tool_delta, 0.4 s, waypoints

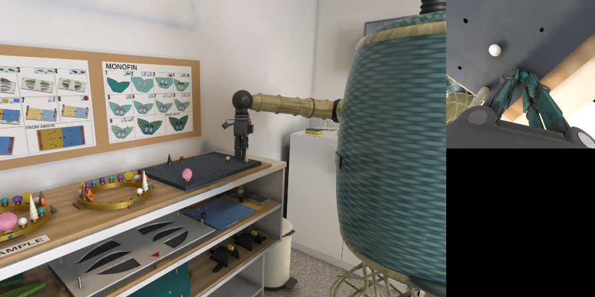R 78 290 1211, -1 100 0, 27 1 96, 20. Base. Camera 1162, 0 21 98, 100 0 0

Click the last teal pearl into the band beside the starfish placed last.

R500500495500500500480 B500500500
